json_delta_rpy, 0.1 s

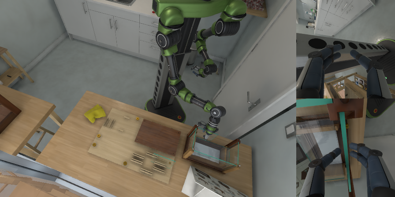R 601 -68 982, -1 7 -100, -76 64 6, 20, tips 0 -19 146, 12 18 147, -12 18 147. L -10 189 949, -84 -20 -51, 43 33 -84, 22, tips 0 20 145, 12 -18 146, -12 -19 147. Base. Camera 815 -660 2038, -50 24 -83, 34 94 6

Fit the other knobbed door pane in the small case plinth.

{"right": {"position": {"x": 0.0, "y": 0.4, "z": 6.7}}}
